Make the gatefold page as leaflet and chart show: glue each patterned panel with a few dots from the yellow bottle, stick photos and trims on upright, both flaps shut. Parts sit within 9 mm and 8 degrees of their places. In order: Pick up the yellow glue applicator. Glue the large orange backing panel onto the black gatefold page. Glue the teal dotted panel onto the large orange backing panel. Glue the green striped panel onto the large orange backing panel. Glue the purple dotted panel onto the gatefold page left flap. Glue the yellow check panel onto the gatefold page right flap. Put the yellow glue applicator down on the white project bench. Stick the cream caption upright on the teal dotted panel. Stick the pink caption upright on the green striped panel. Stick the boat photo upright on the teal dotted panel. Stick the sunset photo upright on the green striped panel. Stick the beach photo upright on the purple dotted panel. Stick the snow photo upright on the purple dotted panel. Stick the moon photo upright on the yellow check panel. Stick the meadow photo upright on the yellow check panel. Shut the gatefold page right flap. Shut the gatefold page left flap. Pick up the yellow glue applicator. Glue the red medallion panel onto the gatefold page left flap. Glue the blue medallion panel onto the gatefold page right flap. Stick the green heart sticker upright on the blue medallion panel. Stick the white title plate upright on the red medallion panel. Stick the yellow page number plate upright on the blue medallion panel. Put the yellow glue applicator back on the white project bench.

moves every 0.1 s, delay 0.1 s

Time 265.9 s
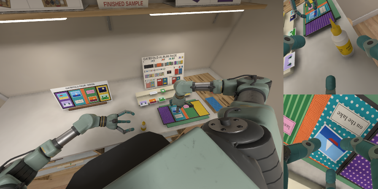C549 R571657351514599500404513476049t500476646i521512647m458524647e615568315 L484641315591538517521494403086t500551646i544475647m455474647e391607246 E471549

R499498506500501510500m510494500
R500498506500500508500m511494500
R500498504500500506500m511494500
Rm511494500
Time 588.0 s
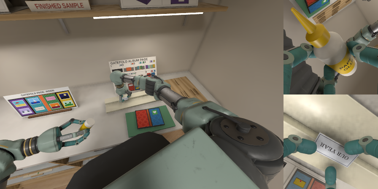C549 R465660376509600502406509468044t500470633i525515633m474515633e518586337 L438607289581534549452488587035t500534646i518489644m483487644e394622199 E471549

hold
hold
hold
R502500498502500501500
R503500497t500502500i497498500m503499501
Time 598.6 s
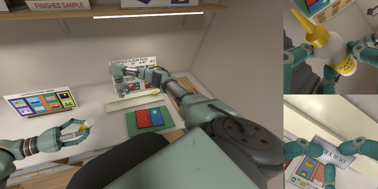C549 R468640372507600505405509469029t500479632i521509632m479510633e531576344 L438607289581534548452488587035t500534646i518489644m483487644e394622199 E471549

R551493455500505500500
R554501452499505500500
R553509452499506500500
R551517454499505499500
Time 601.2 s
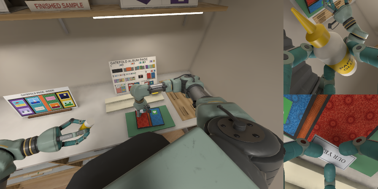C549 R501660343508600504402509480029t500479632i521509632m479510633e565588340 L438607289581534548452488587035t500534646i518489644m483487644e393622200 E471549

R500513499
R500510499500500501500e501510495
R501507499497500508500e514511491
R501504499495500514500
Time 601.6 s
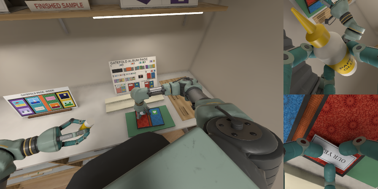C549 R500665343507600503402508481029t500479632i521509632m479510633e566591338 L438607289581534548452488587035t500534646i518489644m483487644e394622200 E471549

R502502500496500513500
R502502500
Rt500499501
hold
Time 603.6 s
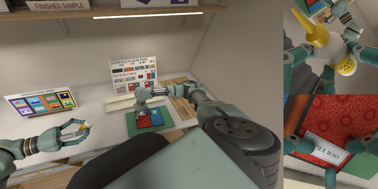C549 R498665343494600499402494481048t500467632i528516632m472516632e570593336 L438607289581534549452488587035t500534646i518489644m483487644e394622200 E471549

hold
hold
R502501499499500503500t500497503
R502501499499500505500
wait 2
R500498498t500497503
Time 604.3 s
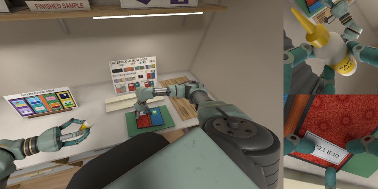C549 R498665343490600498402490481048t500467632i528516632m472516632e572593336 L438607289580534549452488587035t500534646i518489644m483487644e393622200 E471549

R498495498
R491493497t500498502
R484495496t500500501
R484498496t500502499
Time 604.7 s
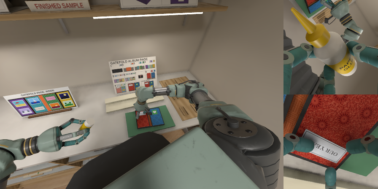C549 R496664342490600498402490481050t500465635i528516632m472516632e570593336 L438607289581534548452488587035t500534646i518489644m483487644e393622200 E471549

R491503497t500502498
R497505498t500502498
R500506499
R501504499
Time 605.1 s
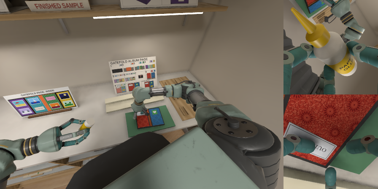C549 R492665341490600498402490481048t500468632i528516632m472516632e567594336 L438607289581534549452488587035t500534646i518489644m483487644e394622200 E471549

R500502499t500500501
R499498499
R496494498t500499502
R489493497
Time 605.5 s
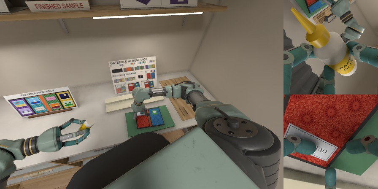C549 R492665342491600498402490481048t500468632i528516632m472516632e566594337 L438607289580534549452488587035t500534646i518489644m483487644e393622200 E471549

R483494496
R485498496
R492503497
R498505498
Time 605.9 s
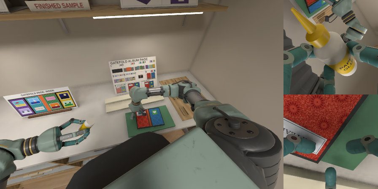C549 R487664340490599498402490481048t500468633i528516632m472516632e562594337 L438607289581534548452488587035t500534646i518489644m483487644e394622200 E471549

R500506499
hold
hold
R500497499
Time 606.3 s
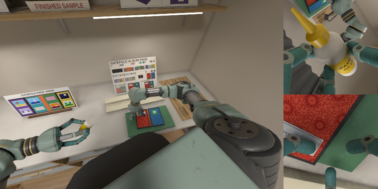C549 R486665341490600498402490481048t500468632i528516632m472516632e561595337 L438607289580534549452488587035t500534646i518489644m483487644e393622200 E471549

R500491499
R501480499
R501472499
R501468499
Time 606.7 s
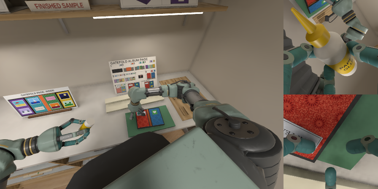C549 R487661340490600498402490481048t500468633i528516632m472516632e562592338 L438607289581534548452488587035t500534646i518489644m483487644e394622200 E471549

R501471499
R501480499
hold
hold
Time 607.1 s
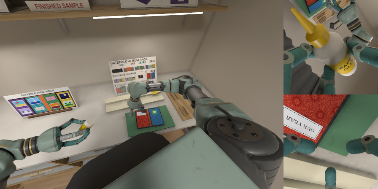C549 R487652340490599498402490481048t500468633i528516632m472516632e563587341 L438607289580534549452488587035t500534646i518489644m483487644e393622200 E471549

hold
hold
R506488506
R513478514500499499500
R525474530501499497500
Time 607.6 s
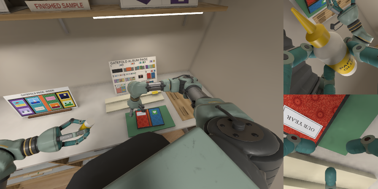C549 R489649343490600498402490481048t500468633i528516632m472516632e564584341 L438607289581534549452488587035t500534646i518489644m483487644e394622200 E471549

R536479542501498496500
R544485552502498495500
R546488555501498494500
R546491555501498494500
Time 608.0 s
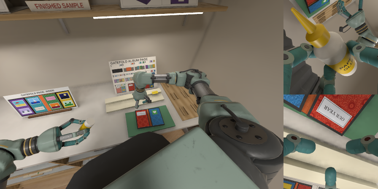C549 R503643360496600499403496478048t500468633i528516632m472516632e573577342 L438607289580534549452488587035t500534646i518489644m483487644e393622200 E471549

R546493555502497494500
R546496555502497494500
R547498554502498494500
R544502551502498495500
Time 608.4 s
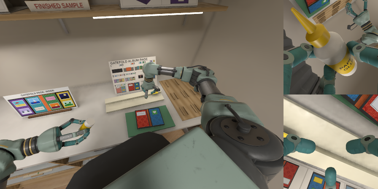C549 R520641380504600501403504475048t500468633i528516632m472516632e576574341 L438607289580534549452488587035t500534646i518489644m483487644e393622200 E471549

R539507545502498495500
R528514533
R517518520
R508514508
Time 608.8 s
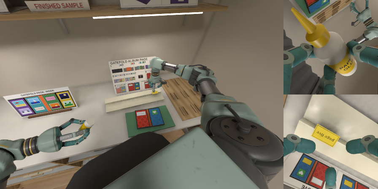C549 R530645394508600501404508473048t500468633i528516632m472516632e574576342 L438607289580534549452488587035t500534646i518489644m483487644e393622199 E471549

hold
hold
hold
hold
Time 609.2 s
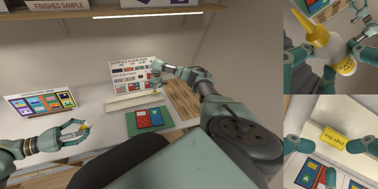C549 R532648395508600502404508473048t500468633i528516632m472516632e574577341 L438607289580534548452488587035t500534646i518489644m483487644e393622199 E471549

hold
R499499498
hold
hold
hold
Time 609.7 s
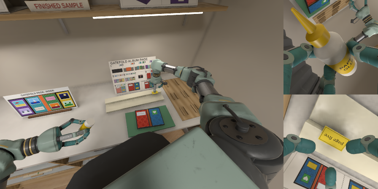C549 R532648395508600502404508473048t500468633i528516632m472516632e573577341 L438607289580534548452488587035t500534646i518489644m483487644e393622199 E471549

R500511498501500500500
R501523497502500500500
R501528497
R501521498
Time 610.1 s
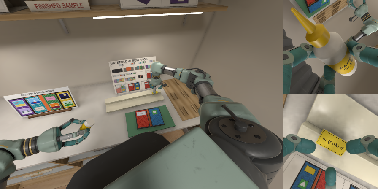C549 R532655394508600504404509473048t500468633i528516632m472516632e573580340 L438607289580534548452488587035t500534646i518489644m483487644e393622200 E471549

R500516499501499500500
R500513498
R500508498
hold
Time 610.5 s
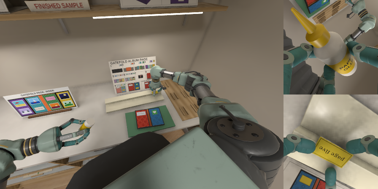C549 R532660394508600504404509472048t500468633i528516632m473516632e572583340 L438607289580534548452488587035t500534646i518489644m483487644e393622199 E471549

hold
hold
R500499500t500504500i496498500m503498501
Rt500512500i489494501m510494501
Ri490494500
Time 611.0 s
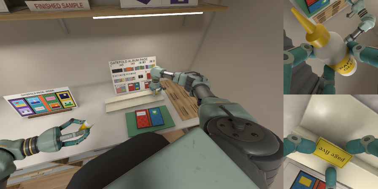C549 R532660395508600505404509473040t500472633i525514633m475514632e571583340 L438607289580534548452488587035t500534646i518489644m483487644e393622200 E471549

Rt500506499i494497500m509495500
Rt500503500i501501499m501500500
Rt500502500i501502499
hold
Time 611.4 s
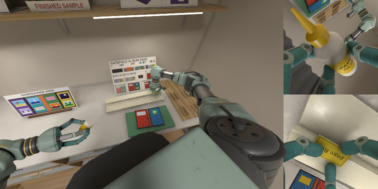C549 R532660395508600504404509473030t500480633i523512633m480512633e571583340 L438607289581534548452488587035t500534646i518489644m483487644e393622200 E471549

Rt500498499i497499499m503498499
Rt500499499i495498499m504497499
Rt500499499
Rm504498498
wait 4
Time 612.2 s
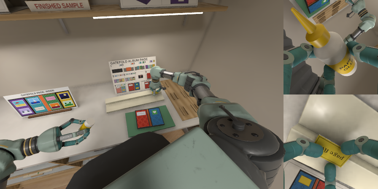C549 R532660395508600504404509473030t500479632i523511633m480510633e571583340 L438607289580534548452488587035t500534646i518489644m483487644e393622200 E471549

hold
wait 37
R501498499
R501496499
R500492499
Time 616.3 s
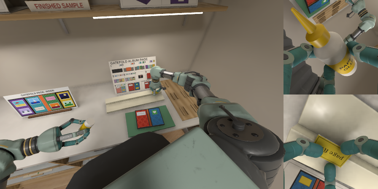C549 R532660395508600504404509473030t500479632i523511633m480510633e571583340 L438607289580534548452488587035t500534646i518489644m483487644e393622200 E471549

R500489499
R500487499
R500486498t500501500i498499499m502499500
R499483498t500502501i498499501m501500502
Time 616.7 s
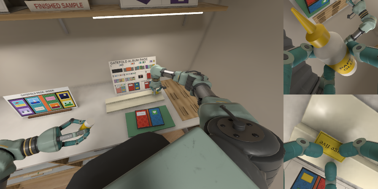C549 R532657395508600504404509473025t500479632i519511632m484510631e573581340 L438607289580534548452488587035t500534646i518489644m483487644e393622199 E471549

R500481499t500501500i499499500m500500501
R500479499t500501499i498499499m502499499
R500478499t500500499i499500500m501499500
R500480498t500501499i498499499m502498499
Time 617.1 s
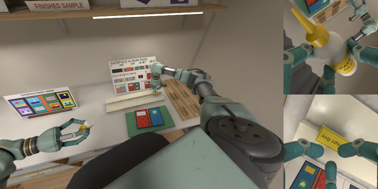C549 R532651395508600505404509473022t500481632i517510631m485509632e574578341 L438607289580534548452488587035t500534646i518489644m483487644e393622200 E471549

R500483498t500501501i499500501m499500501
R501489499t500501500i499499499m502499499
Rt500499501i501501501m499501501
Rt500500501i500500501
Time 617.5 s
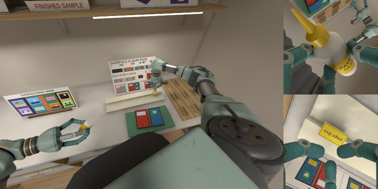C549 R532646395508600504404509473020t500481632i516509632m485508632e575576341 L438607289580534548452488587035t500534646i518489644m483487644e393622200 E471549

hold
hold
R501502498501501500500t500496500i504502500m495503500
R502506498501501501500t500488501i510506500m489506500
R503509498502501501500t500489501m490506500
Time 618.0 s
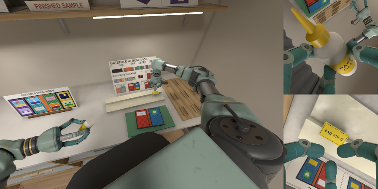C549 R532646395508600505404509473025t500479633i518510632m483510632e576577341 L438607289580534548452488587035t500534646i518489644m483487644e393622199 E471549

R503509498t500493500
R502509498502500501500
R502509498
R502511498502501500500
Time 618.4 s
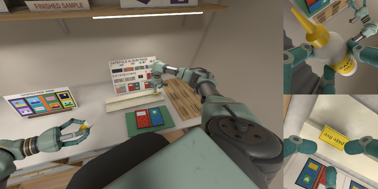C549 R533650395507600507404508474044t500470633i526515633m474515633e577579340 L438607289580534548452488587035t500534646i518489644m483487644e393622200 E471549

R502514498
R501517498
R501519498
R500517499
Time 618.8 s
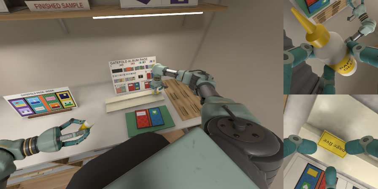C549 R533656394507599508404509475044t500470633i526515633m474515633e576582339 L438607289580534548452488587035t500534646i518489644m483487644e393622200 E471549

R500513499
R500507498
hold
hold
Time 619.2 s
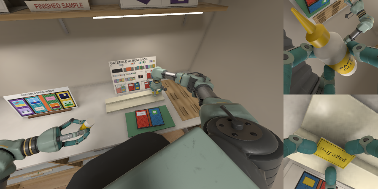C549 R533661394507599508404509475044t500470633i526515633m474515632e575584339 L438607289580534548452488587035t500534646i518489644m483487644e393622200 E471549

hold
R500500499500500499500
R500499499501500497500t500502500i496498500m503499501
Rt500509500i490494500m510495501
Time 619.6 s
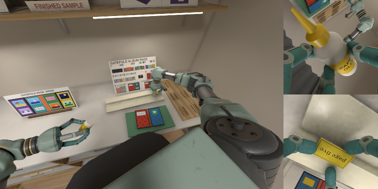C549 R533661395509599509404511475042t500471633i524514633m475514632e575584339 L438607289580534548452488587035t500534646i518489644m483487644e393622200 E471549

Rt500507500
Ri496497500m506497501
Rt500503499i500500499m500501499
Rt500502500i500501499m500502499
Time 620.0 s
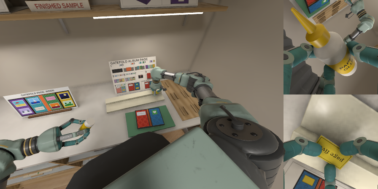C549 R533660395509599509404511475030t500478633i520511633m478512633e574584339 L438607289581534549452488587035t500534646i518489644m483487644e394622200 E471549

Rt500503500
Rt500499500i499500500m502500500
Rt500500498i496498498m505498498
Ri496497498
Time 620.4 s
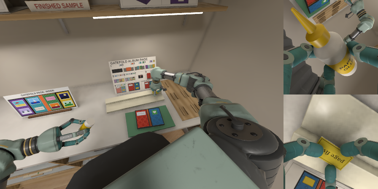C549 R533661394509599509404511475030t500479632i520512632m478512632e574584339 L438607289581534548452488587035t500534646i518489644m483487644e393622200 E471549

Rt500501499
Ri496498499
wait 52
R502498499
R502497499
R502495499
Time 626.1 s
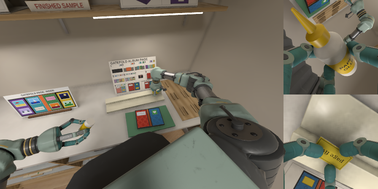C549 R533660394510599509404512475029t500480631i520511632m478511632e574584339 L438607289581534548452488587035t500534646i518489644m483487644e394622200 E471549

R501493499
R500491499
R499490498i496499498
R499489498
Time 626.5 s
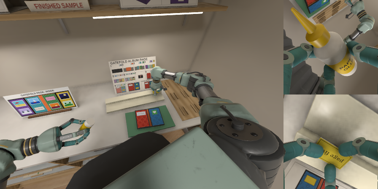C549 R534659394510599509404512475028t500480631i519510632m479511632e575582339 L438607289580534548452488587035t500534646i518489644m483487644e393622200 E471549

R500489499m504499499
R501492499
Rt500501500
Ri498500500m502499500
